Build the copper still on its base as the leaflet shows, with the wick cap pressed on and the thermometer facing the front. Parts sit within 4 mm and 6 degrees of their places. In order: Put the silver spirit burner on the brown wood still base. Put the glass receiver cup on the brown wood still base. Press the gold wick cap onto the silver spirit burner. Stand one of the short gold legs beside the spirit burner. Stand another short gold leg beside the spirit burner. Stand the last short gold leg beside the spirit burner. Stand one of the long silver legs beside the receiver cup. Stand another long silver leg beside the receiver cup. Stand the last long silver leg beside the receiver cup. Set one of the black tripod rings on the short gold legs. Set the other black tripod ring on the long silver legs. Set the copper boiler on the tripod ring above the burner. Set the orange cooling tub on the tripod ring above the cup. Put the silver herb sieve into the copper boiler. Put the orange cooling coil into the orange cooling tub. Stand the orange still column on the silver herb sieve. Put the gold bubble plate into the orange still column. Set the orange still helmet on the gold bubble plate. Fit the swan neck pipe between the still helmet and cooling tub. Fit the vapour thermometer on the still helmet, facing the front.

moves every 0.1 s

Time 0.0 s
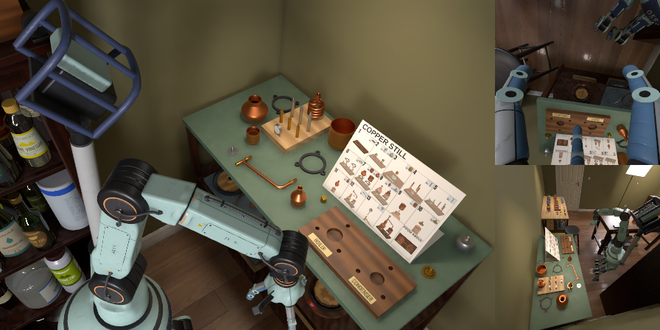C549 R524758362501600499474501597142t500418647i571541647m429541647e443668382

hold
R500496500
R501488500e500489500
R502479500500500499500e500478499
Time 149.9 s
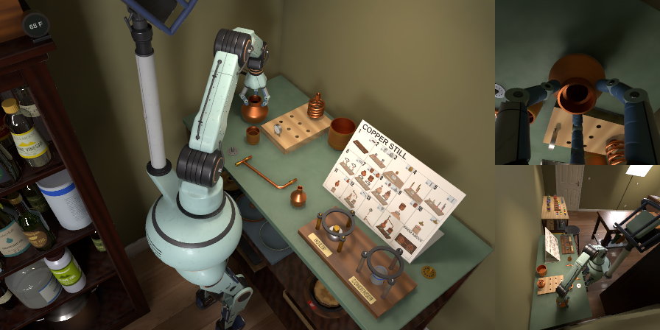C549 R510798607500600502590499543063t500462646i534520647m465520647e490687537

Rt500505500i495497500m504497500
Rt500505500i495497500m505498500
Rt500499500i495497500m505498500
Ri500500499m505498500
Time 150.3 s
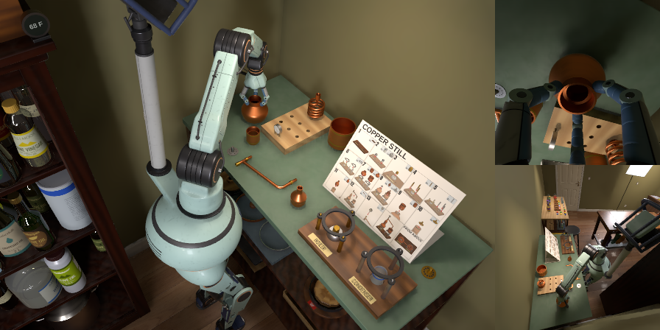C549 R510798607500600502590499543054t500464647i530517647m470517647e490687537

Rt500510498i489493496m511494497
Rt500520494i477487490m522488491
Rt500527490i469482484m530483484
Rt500525490
R500498500
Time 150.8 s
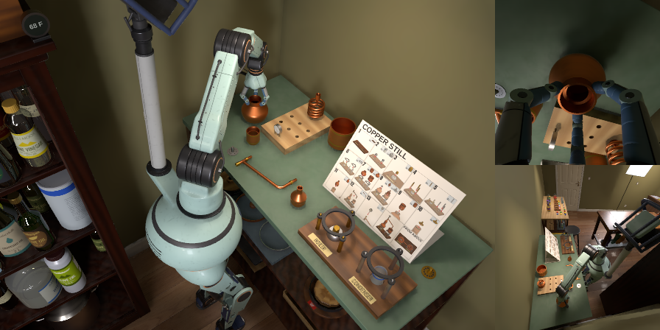C549 R510798607500600501591499543049t500467646i528517646m472516646e490687537

R500491500
R500482499
R501473496
R503466491
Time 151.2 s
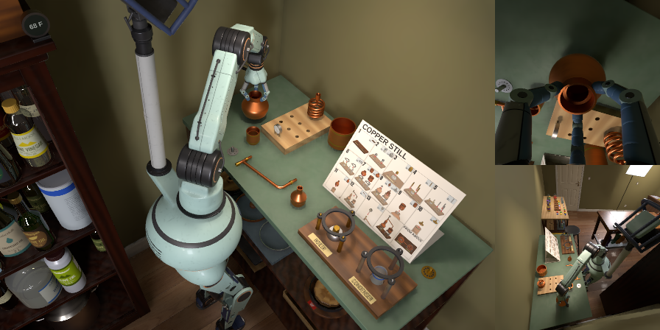C549 R511790606500600502590499543049t500467646i528517646m472517646e489684534

R508463481
R513463470
R517469461
R519476456
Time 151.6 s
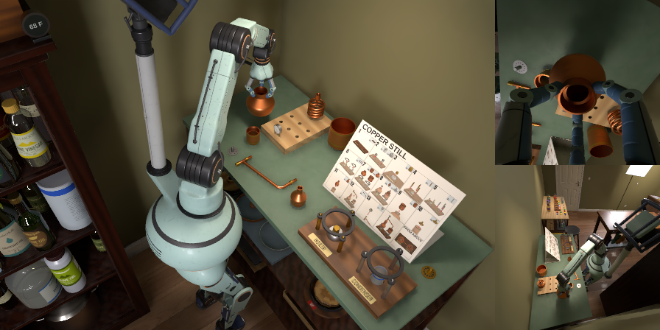C549 R517776593500600502590499543049t500467646i528517646m472517646e489673522

R520482453
R520486452
R520489451
R520491451
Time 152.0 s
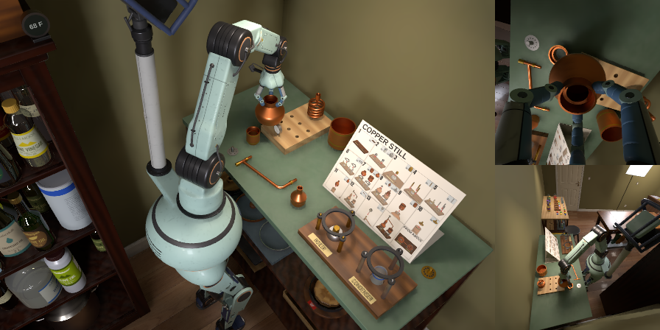C549 R525771574500600502590499543049t500467646i528517646m472517646e489664506

R521493450
R521494450
R521494451
R521494450i469483484
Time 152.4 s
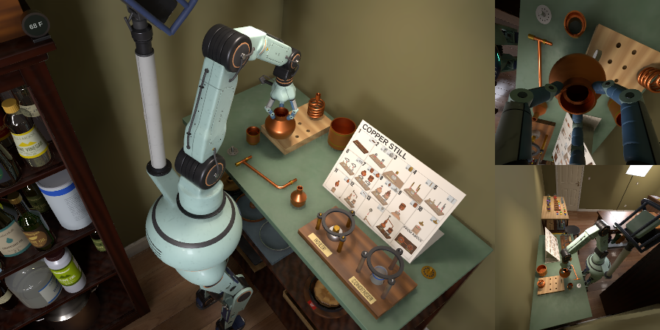C549 R535768550500600502590499543049t500467646i528517646m472517646e488659494

R521494450
R521493451
R522493451
R521494451
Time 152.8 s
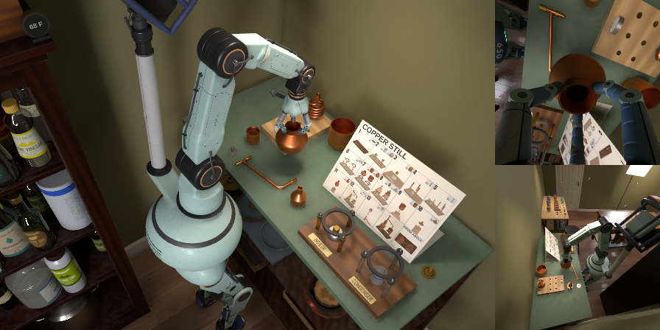C549 R545765528500600502590499543049t500467646i528517646m472516646e486656484

R521494450
R521493450
R522493451
R522494450
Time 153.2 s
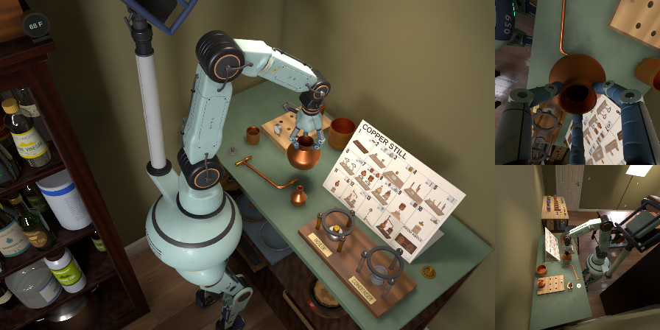C549 R553763509500600502590499543049t500467646i528517646m472516646e484655478

R522494450
R522493451
R522493450499500500500
R521494450
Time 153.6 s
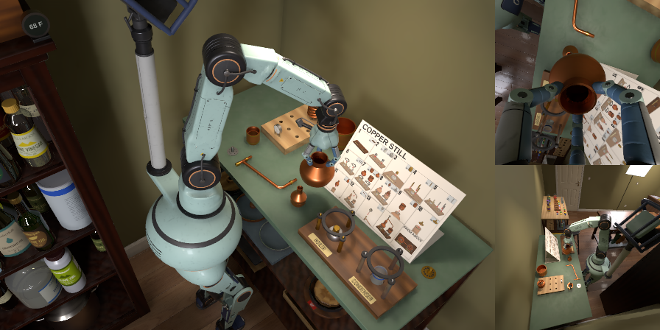C549 R563760485500600502590499543049t500467646i528517646m472516646e487656475

R522496450m530484485
R522498450
R522500450
R521504451
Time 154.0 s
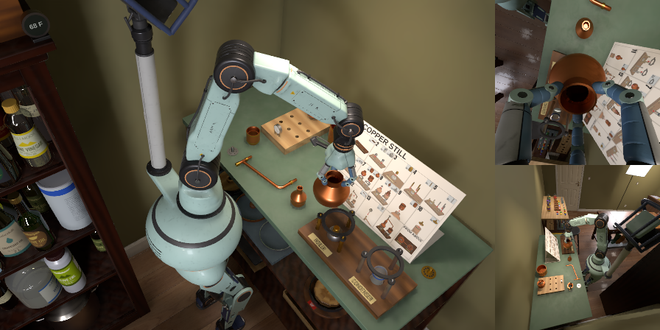C549 R572760463500600501590500543049t500467646i528517646m472517646e494657471

R519510456
R516515465
R511518477
R506518487
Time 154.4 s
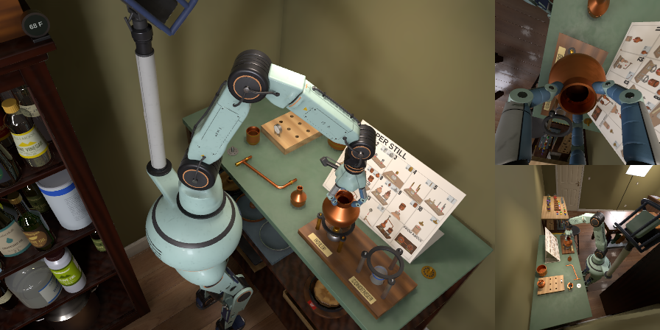C549 R578767450500600501590500543049t500467646i528517646m472517646e503661466

R502511495
R500503499500499500500
R500499500
hold
hold
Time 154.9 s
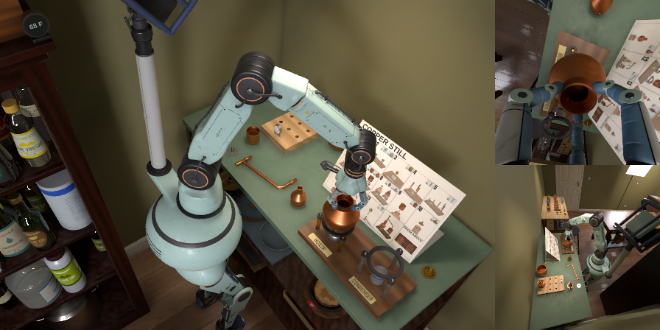C549 R578769449500600501590500544049t500467646i528517646m472517646e505662465

R500500500
R500502500
R500503500
R500503500
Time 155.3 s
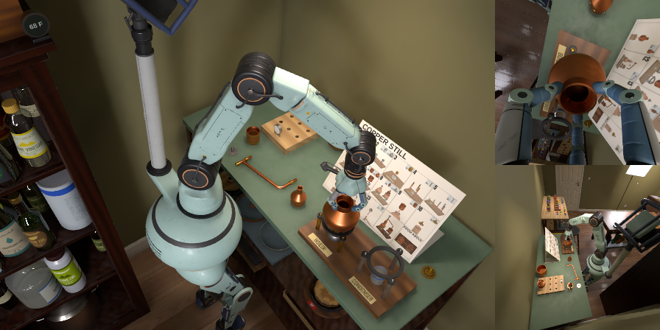C549 R579770449500600501590500544049t500467646i528517646m472517646e506662465

R499504500
R499504500
R500504500
R500504500
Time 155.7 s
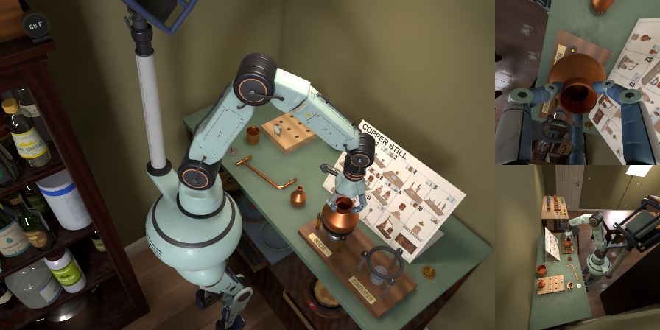C549 R578772449500600501590500544049t500467646i528517646m472517646e507663465

R500504500
R500504500
R500504500
R500503500
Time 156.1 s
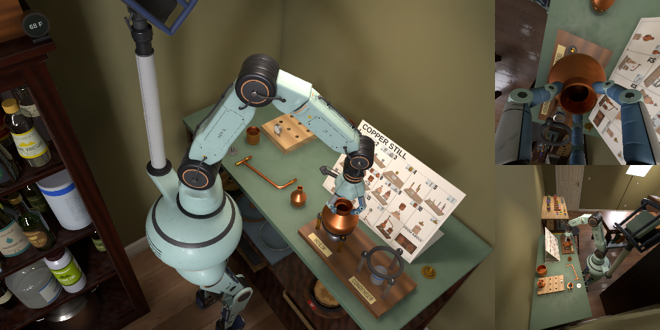C549 R578774449500600501590500544049t500467646i528517646m472517646e508663465

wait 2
R500501500t500512496i483491494m516492494
R500500500t500499500i499500500m501500500
Rt500498500i502501500m498501500
R500498500t500496500i503502500m497502500
R500491500t500490500i509505500m491505500
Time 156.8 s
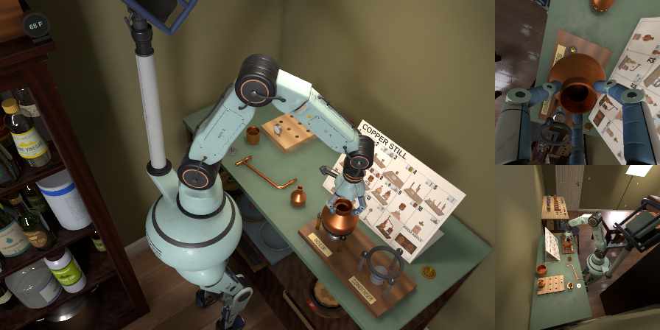C549 R578774449500600501590500544055t500464646i531519647m469518647e508663465

R500483501t500478500i520511500m480511500
R501476507t500471500i527515500m473515500
R503474517t500473500i526515499m474515499
R506476531t500484500i517509499
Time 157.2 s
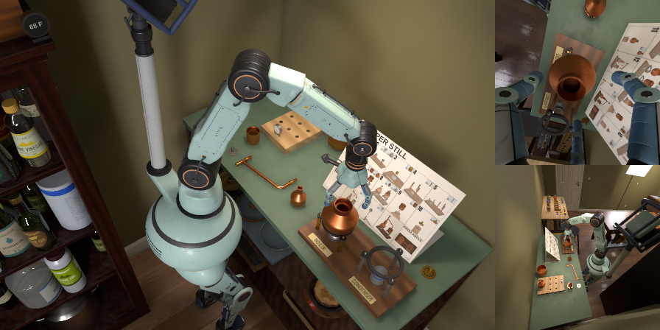C549 R579763454500600501590500544121t500431647i560535647m440535647e504661467

R508480543t500489499
R510484548500501500500t500495500m497501500
R510486550
R510488551t500501500
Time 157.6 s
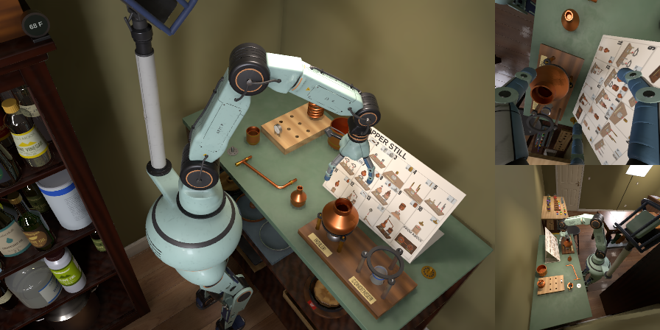C549 R583757473500600500590500543133t500424647i564537647m435537646e502661473

R510489551t500501500
R510490551
R510491551
R510491550
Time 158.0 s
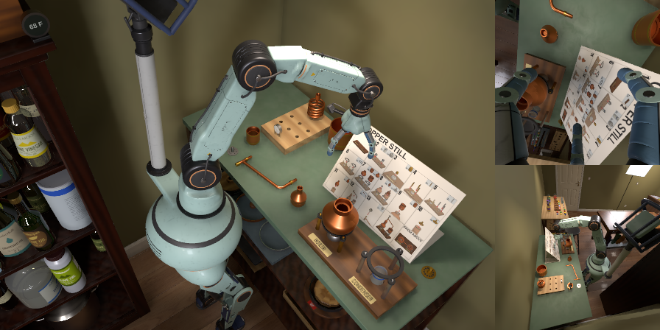C549 R587752498500600500590500543133t500425647i564537647m435537647e506663479

R510490550
R510490551
R510491551
R510491551
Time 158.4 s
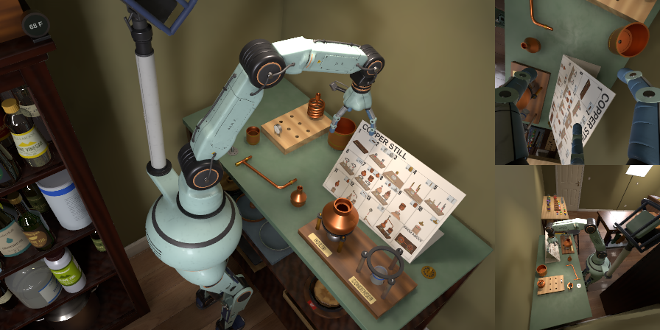C549 R591748520500600500590500543133t500425647i564537647m435537647e511667488

R510491551
R510494551
R510498551
R510504550500500499500
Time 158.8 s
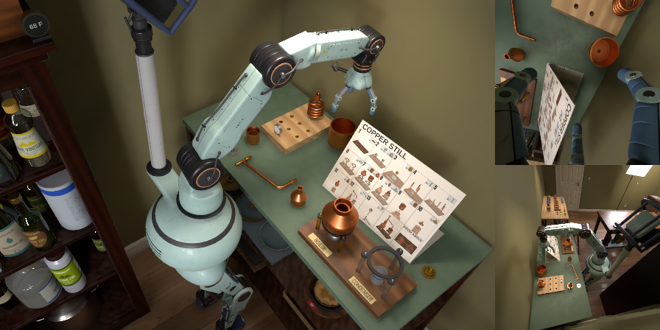C549 R595745540500600501590500543133t500425647i564537647m435537647e519676498

R509512549
R508523544
R508533539
R506540529
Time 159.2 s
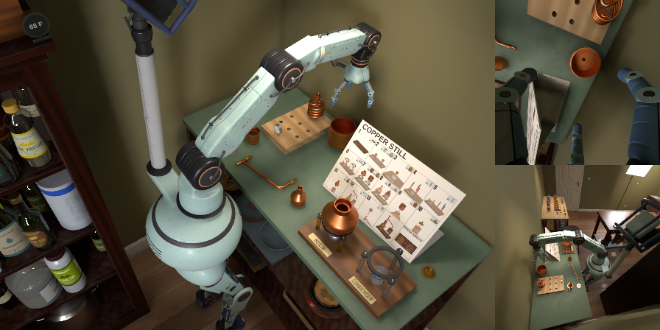C549 R599757561500600500591500542133t500425647i564537647m435537647e526689511

R504546521
R503550513
R502551507
R501546503
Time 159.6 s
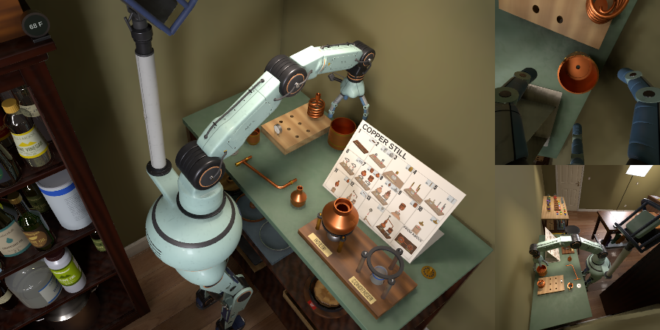C549 R600778567500600500591500543133t500425647i564537647m435537647e530698516

R500540501
R499532500
R500524500
R500512500
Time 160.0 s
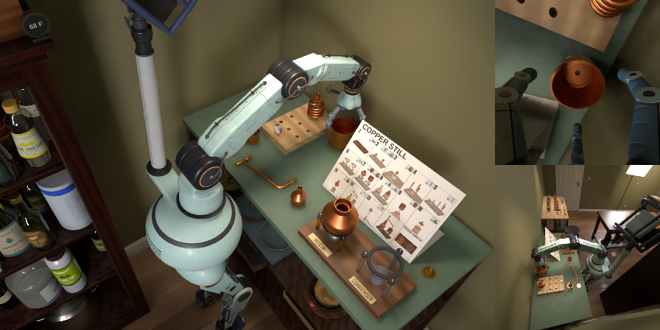C549 R600791567500600501590499543133t500425647i564537647m435537647e532702517

R500504499
hold
R500500500
R500502500t500505500i496498500m505498500
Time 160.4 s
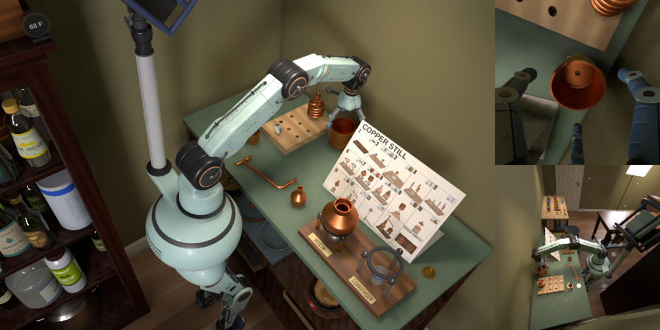C549 R600791567501600501590499543132t500425647i564537647m435537647e532702517

R500513500
R500524500i496498500m504498500
R501526501t500502500i496498500m504498500
R500521501t500502500i496498500m504497500
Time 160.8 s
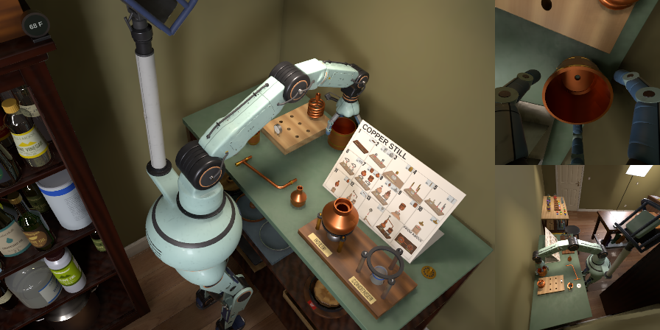C549 R600800567500600501590499543122t500431647i559534647m441534647e534706518

R500512500t500502500i496498500m504497500
Rt500503500i496498500m504497500
Rt500503500i496498500m504498500
Rt500503500i496497500m504498500
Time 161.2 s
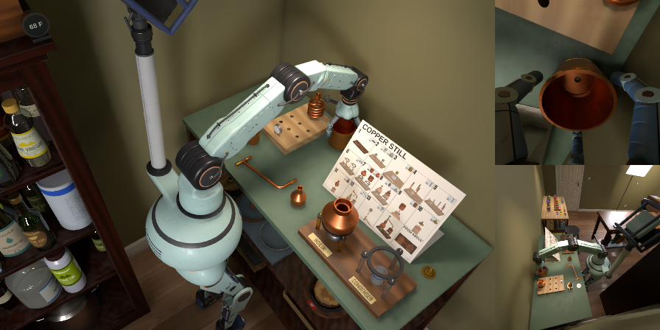C549 R600803567501600501590499543110t500434647i554531647m446531647e534707519

Rt500503500i496497500m504498500
Rt500504500i496497500m504498500
Rt500504500i495498500m504498500
Rt500504500i495498500m501500500
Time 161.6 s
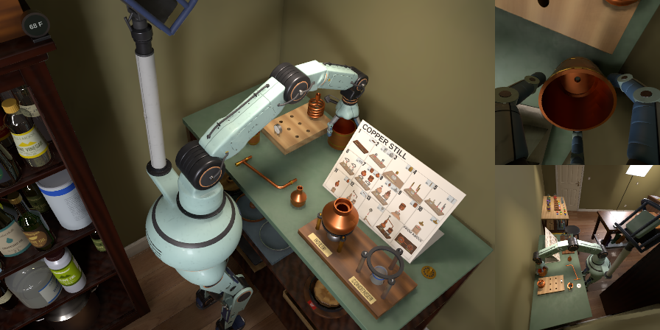C549 R600803567501600501590499543102t500439647i550529646m449529646e534707519

Rt500504500i499500500
Rt500504500
Rt500504500
Rt500501500
Rt500508500i487492500m513492500
Rt500518499i474485497m526485498
Rt500526496i465480492m535480493
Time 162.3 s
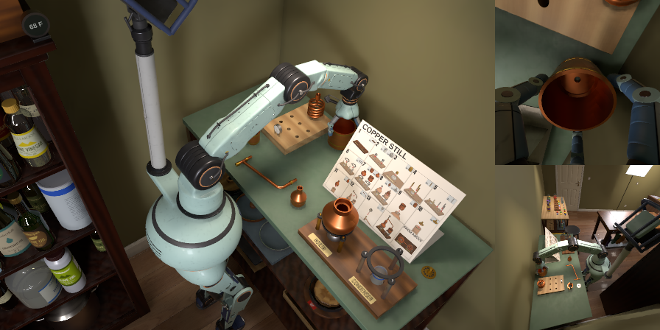C549 R600803567501600501590499543098t500443647i549528647m450529647e534707519

hold
hold
R500500500t500525497
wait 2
R500492500
R500483500
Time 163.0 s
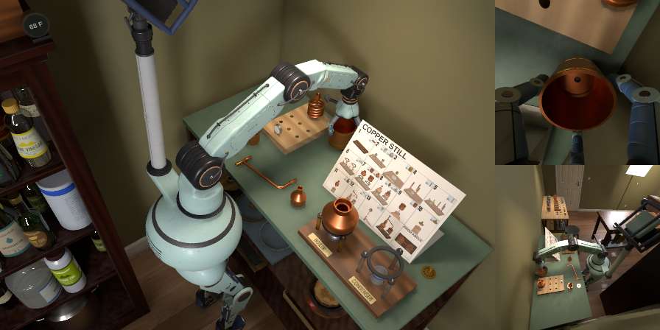C549 R600801567501600501590499543096t500445647i548528647m450528647e534707519

R500472500
R500463500
R500454500
R500449500
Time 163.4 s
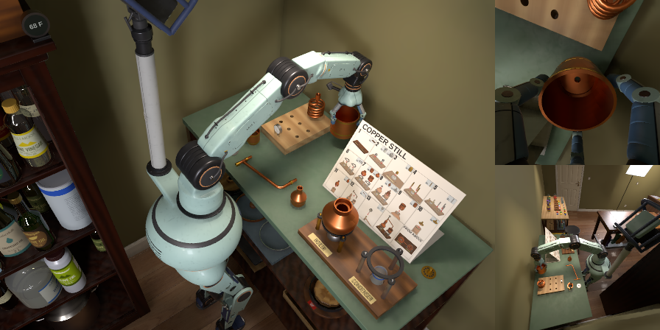C549 R600784567501600501590499543096t500445647i548528647m450528647e531701517

R500447499
R500446499
R500445496
R500446492
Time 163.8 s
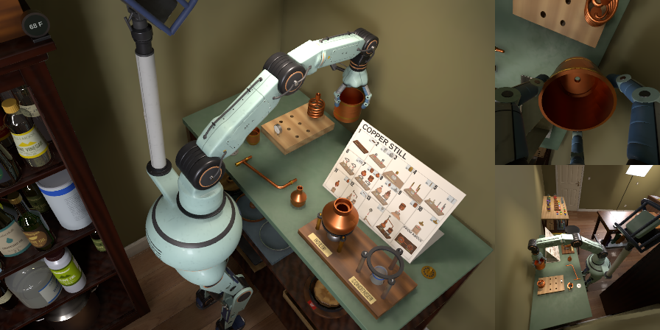C549 R600760566501600501590499543096t500445647i548528647m450528647e529695515

R500448485
R500452478
R501456470
R501461463
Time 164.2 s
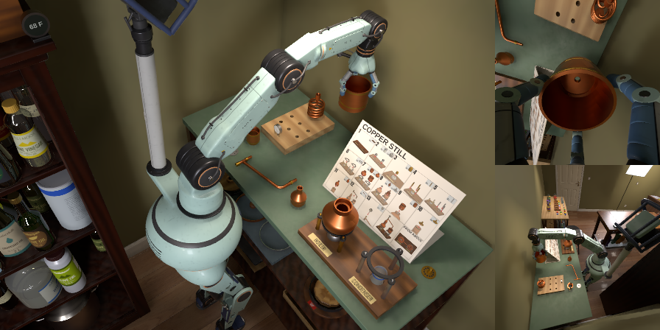C549 R600742557501600501590499543096t500445647i548528647m450528647e527689509

R501468456
R502476452
R502484449
R502489448
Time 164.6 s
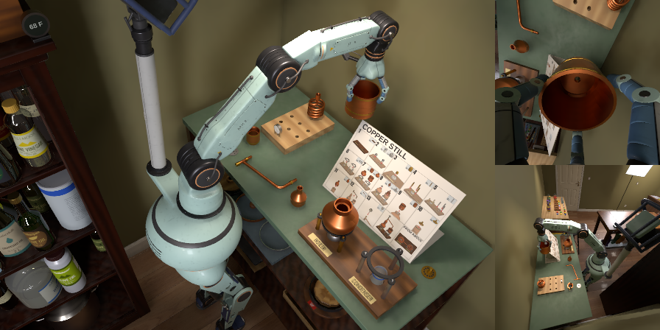C549 R601731534501600501591499543096t500445647i548528647m450528647e523679498

R502493447i466482493m534482493
R501496446
R501497446
R502497446
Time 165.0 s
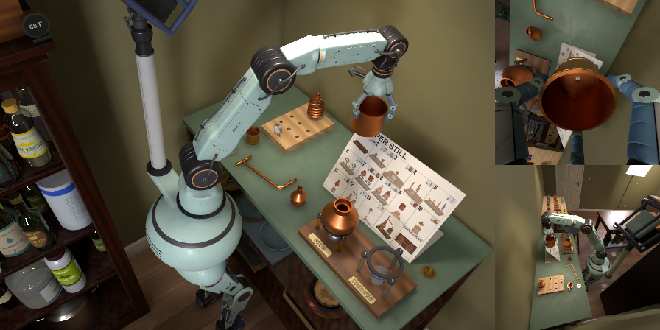C549 R602729510501600501590499543096t500445647i548528647m450528647e518672487

R502497446
R502497446
R502497447
R502497446
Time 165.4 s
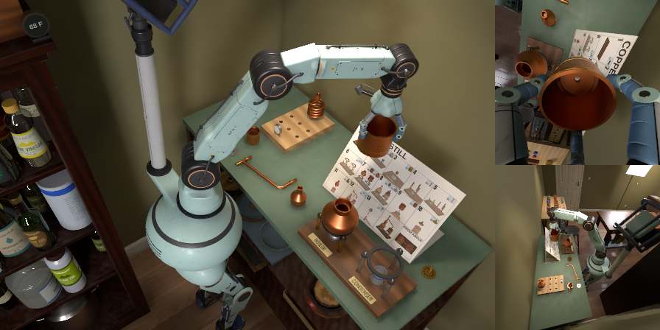C549 R603728486501600501590499543096t500445647i548528647m450528647e517669478

R501497446
R501497446
R502497446
R502497446
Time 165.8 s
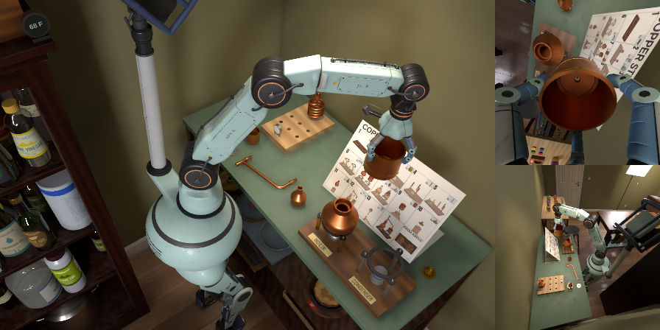C549 R604727462501600501590499543096t500445647i548528647m450528647e517668469

R502498446
R502498447
R502500446500501500500
R502504447
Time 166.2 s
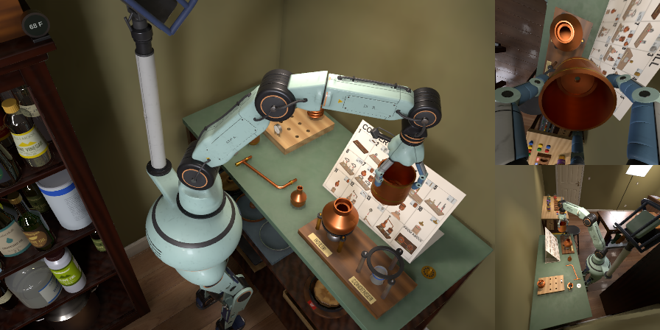C549 R605727442500600501591499542096t500445647i548528647m450528647e520671460

R502511448
R502518451499500500500
R501527455
R501534461
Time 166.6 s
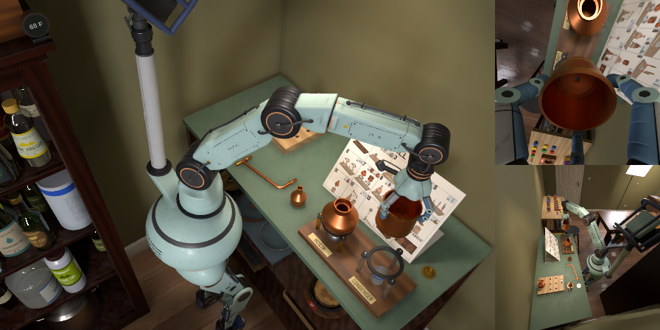C549 R606735420500600501591500542096t500445647i548528647m450528647e525676450

R501541470m535483493
R501546477
R501545486
R500540492
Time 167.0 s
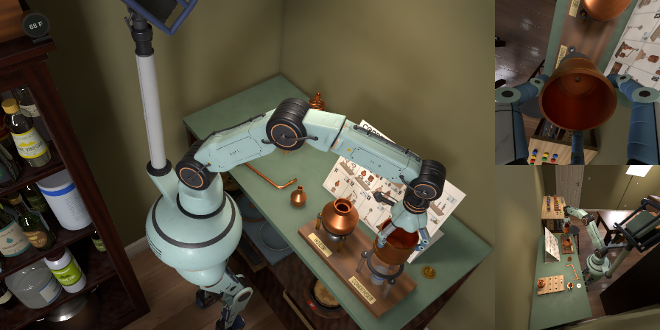C549 R607757409500600501591500542096t500445647i549528647m451529647e528681445

R500532497
R499523499
R499512500
hold
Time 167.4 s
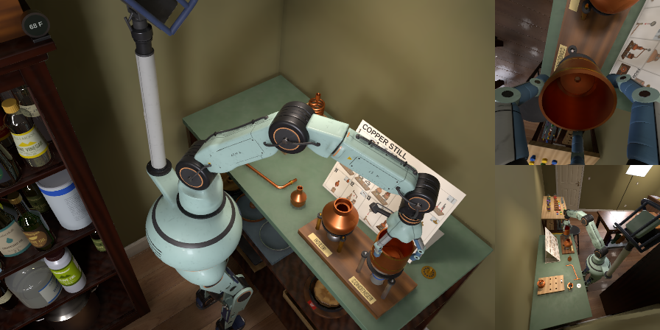C549 R607766408500600500591500542096t500445647i549528647m451529647e530683444

Ri465483492
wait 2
R500500500
R500501500
R500503500
